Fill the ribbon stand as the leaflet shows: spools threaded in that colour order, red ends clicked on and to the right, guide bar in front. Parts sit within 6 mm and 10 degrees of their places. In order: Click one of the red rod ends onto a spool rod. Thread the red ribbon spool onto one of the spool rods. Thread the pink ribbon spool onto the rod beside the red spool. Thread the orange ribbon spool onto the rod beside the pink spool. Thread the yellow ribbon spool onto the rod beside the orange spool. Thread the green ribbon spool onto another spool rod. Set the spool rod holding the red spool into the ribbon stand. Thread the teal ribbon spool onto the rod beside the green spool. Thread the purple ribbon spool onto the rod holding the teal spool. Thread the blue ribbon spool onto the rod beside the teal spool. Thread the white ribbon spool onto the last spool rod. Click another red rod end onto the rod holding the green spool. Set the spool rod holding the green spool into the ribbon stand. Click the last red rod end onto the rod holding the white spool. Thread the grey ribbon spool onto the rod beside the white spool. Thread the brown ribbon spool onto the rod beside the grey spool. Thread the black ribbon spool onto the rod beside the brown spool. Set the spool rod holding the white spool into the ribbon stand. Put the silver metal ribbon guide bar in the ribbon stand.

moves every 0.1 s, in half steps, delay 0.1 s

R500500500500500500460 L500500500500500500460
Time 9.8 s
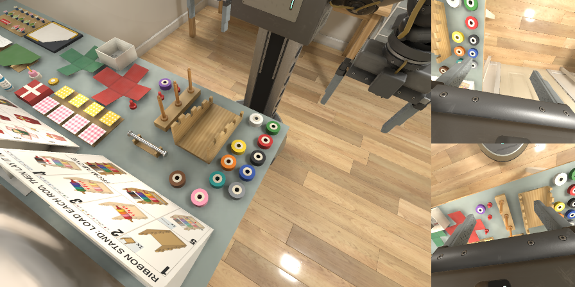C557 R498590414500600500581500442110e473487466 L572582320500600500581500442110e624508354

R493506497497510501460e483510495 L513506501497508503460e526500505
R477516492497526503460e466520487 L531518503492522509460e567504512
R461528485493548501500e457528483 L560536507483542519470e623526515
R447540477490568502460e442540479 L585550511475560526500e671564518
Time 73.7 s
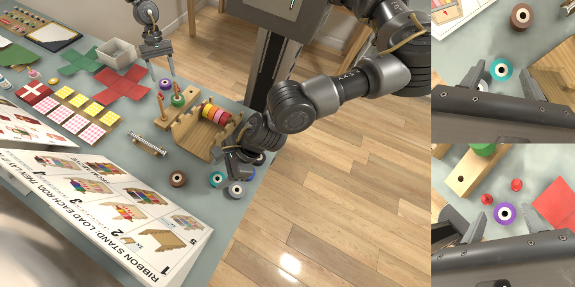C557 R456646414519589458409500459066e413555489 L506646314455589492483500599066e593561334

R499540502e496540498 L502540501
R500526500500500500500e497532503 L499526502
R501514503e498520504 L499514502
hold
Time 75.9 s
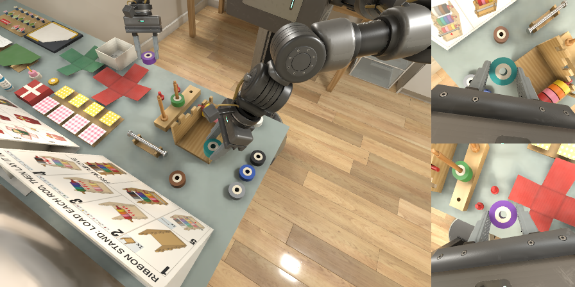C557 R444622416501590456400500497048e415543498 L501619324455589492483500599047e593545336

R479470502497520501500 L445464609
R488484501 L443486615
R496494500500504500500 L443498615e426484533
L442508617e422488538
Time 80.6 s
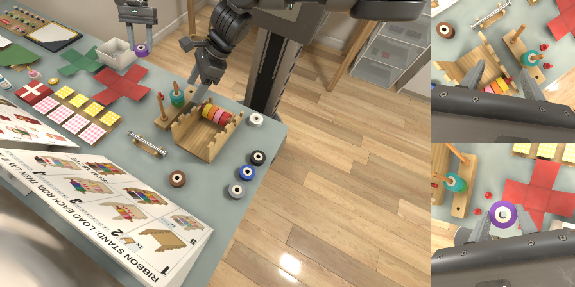C557 R441617417495589455400500510048e416539500 L491615361456589490479500598066e576537344

L587544403500494500500
L586546404500496500500
L586548404500496500500
L582550407500494500500
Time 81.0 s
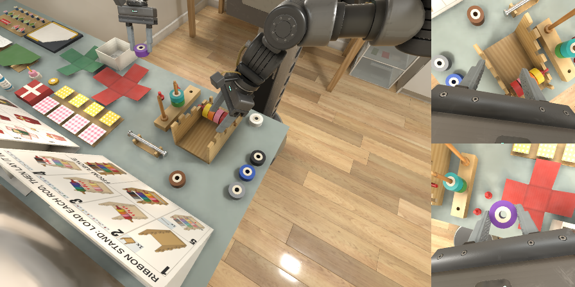C557 R440617417495589455400500510048e416540500 L507623344456589489476500597066e592543337

L580552408500494500500e584538482
L575552415500494500500
L565548428
L551544444500496500500
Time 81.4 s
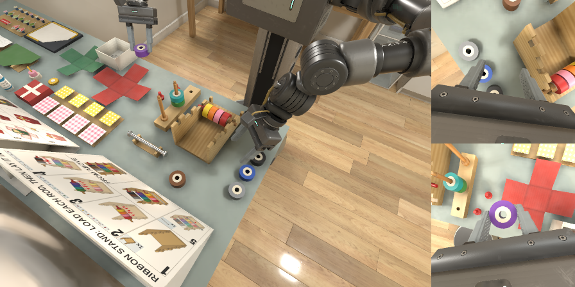C557 R441617417495589455400500510048e416540500 L524635325456589488472500596066e613553333

L533538464
L517532481
L505518493
hold
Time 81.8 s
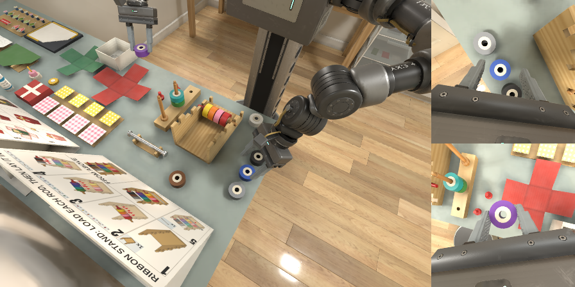C557 R441617417495589455400500510048e416540500 L529641319456589487471500596066e617557332

hold
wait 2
L500516500
L500532500
L500544500
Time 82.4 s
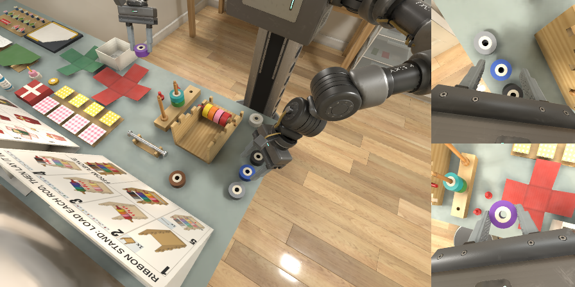C557 R441617417495589455400500510048e416540500 L529643320456589487471500596066e616559332

L500544500
L499536502
L502526501
L500514500
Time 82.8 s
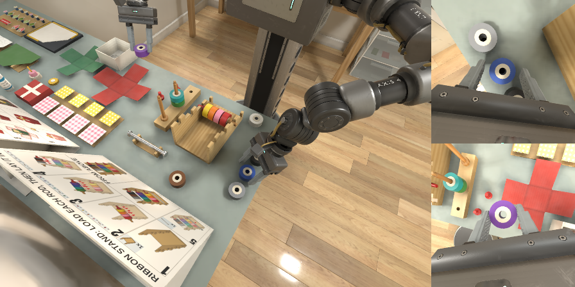C557 R441617417495589455400500510048e416540500 L529651319456589487471500596066e615564331

hold
hold
L500498500500500500472
hold
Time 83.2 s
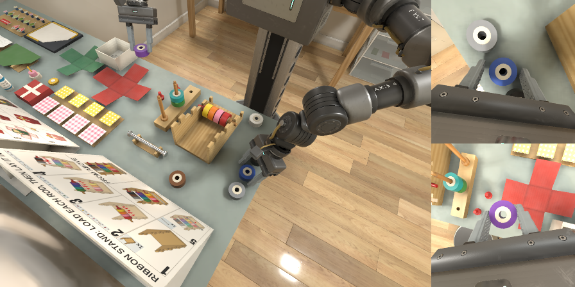C557 R441617417495589455400500510048e416540500 L529653319456589487471500596066e615565331

hold
hold
hold
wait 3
L500476500
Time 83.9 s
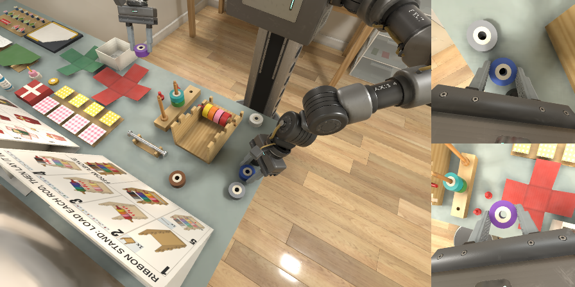C557 R441617417495589455400500510048e416540500 L529653319456589487471500596047e615565331

L499450502e501460503
L492418509e500444504
L481402522e490436507
L464398543501502498500
